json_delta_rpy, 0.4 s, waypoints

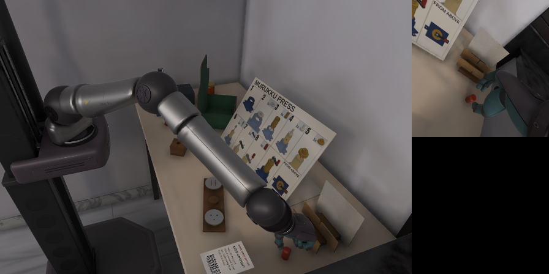R 567 -490 68, 0 0 -100, 100 1 0, 35, tips 15 22 124, 24 72 126, 6 72 125, -10 40 66, -22 39 59. Base. Camera 213 -826 731, 27 76 -59, 94 -33 1

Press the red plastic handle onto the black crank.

{"arm": {"position": {"x": 0.5, "y": 0.5, "z": -18.2}, "thumb": {"thumb_x": 0.3, "thumb_y": 0.3, "thumb_z": 0.0}, "index": {"index_x": 0.0, "index_y": -0.5, "index_z": 0.0}, "middle": {"middle_x": -0.1, "middle_y": -0.5, "middle_z": -0.1}, "ring": {"ring_x": -0.1, "ring_y": 0.8, "ring_z": -0.7}, "little": {"little_x": 0.4, "little_y": -0.8, "little_z": -0.6}}, "base": {"forward": 0.1, "left": 0.0, "turn_left": 0.0}}
